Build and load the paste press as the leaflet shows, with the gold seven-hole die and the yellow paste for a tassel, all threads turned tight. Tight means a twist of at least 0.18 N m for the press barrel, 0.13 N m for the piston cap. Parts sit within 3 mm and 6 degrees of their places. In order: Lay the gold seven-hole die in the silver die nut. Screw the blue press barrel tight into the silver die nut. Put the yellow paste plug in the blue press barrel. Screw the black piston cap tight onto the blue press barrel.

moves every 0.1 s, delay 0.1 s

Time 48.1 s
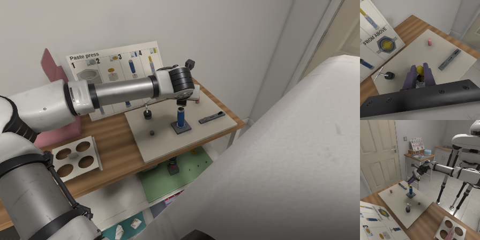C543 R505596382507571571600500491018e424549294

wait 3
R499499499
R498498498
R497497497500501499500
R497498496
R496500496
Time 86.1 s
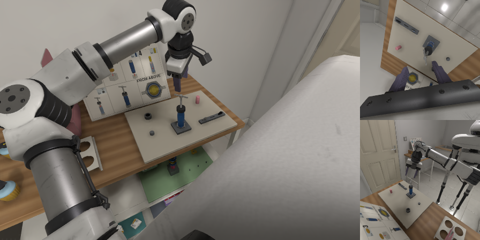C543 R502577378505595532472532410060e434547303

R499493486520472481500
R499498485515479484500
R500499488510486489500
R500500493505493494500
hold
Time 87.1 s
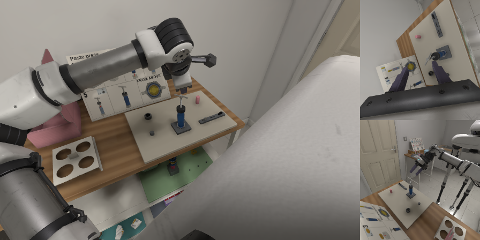C543 R501573371507577563527560424060e421548291

hold
hold
hold
hold
hold
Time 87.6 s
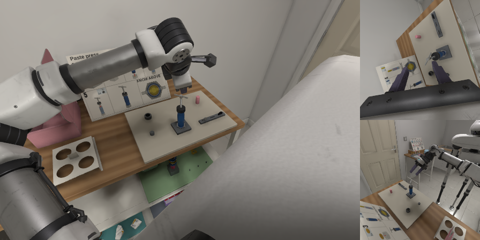C543 R501573371507577563527560424060e421548291

hold
hold
hold
hold
hold
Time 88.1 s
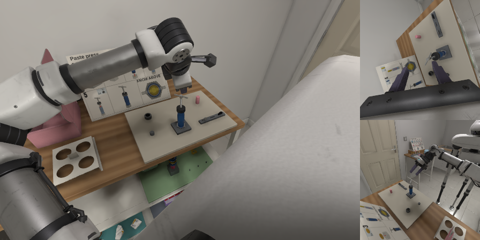C543 R501573371507577563527560424060e421548291

done
